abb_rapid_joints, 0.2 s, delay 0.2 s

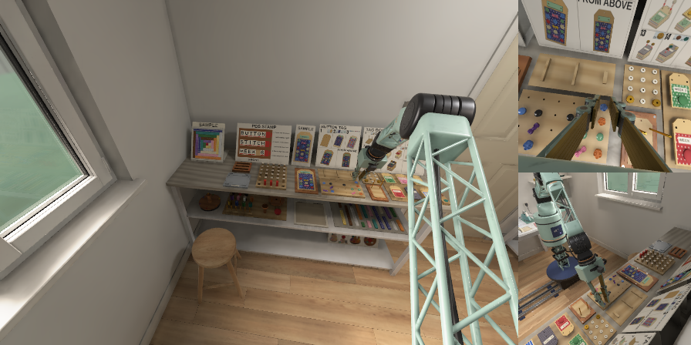R joints 15 66 62 11 30 -23, 1136 -257 59, 39 0 -92, 0 -100 0, 25. Torso joints 176. Base. Camera 66 222 821, 80 11 -59, 14 -99 0
MoveAbsJ [14.8,65.9,62.5,11.3,29.9,-23.4], vmax, fine, tool0;
g_MoveTo 25.0;
Set_torso [176.1];
Set_base [0.0,0.0,0.0];

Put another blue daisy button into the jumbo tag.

MoveAbsJ [14.8,66.7,62.4,11.6,29.2,-23.7], vmax, fine, tool0;
Set_base [0.0,-0.1,0.0];
